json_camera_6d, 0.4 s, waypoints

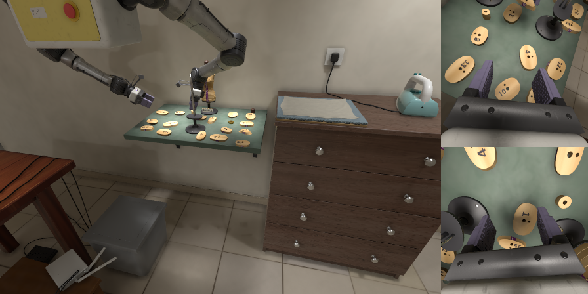R -158 -238 1241, -27 85 46, -13 -51 85, 70. L -391 -250 1208, 84 41 35, 10 50 -86, 67. Base. Camera 1340, -3 -86 -51
{"right": {"position": [-0.158, -0.238, 1.241], "rotation": [-0.955, -0.167, -0.246, -0.131, -0.507, 0.852], "gripper": 0.070}, "left": {"position": [-0.391, -0.250, 1.208], "rotation": [0.528, -0.759, -0.382, 0.104, 0.505, -0.857], "gripper": 0.067}, "base": [0.000, 0.000, 0.000]}

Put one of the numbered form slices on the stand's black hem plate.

{"right": {"position": [-0.156, -0.232, 1.235], "rotation": [-0.873, -0.427, -0.235, 0.021, -0.514, 0.857], "gripper": 0.070}, "left": {"position": [-0.391, -0.250, 1.208], "rotation": [0.528, -0.758, -0.382, 0.105, 0.505, -0.857], "gripper": 0.067}, "base": [0.000, 0.000, 0.000]}
